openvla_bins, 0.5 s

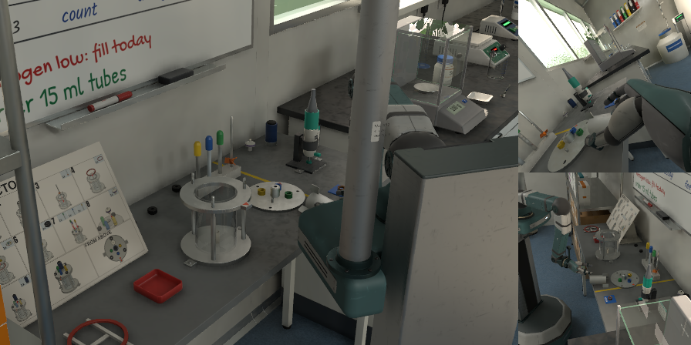R 189 71 1809, -68 -15 72, 72 -36 60, 47, tips 15 4 124, 15 89 125, 6 44 74. Base. Camera 956, 2 -89 -45

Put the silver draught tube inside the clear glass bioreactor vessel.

151 150 142 141 127 159 125 128 128 128 128 128 128 128 128 128 128 128 128
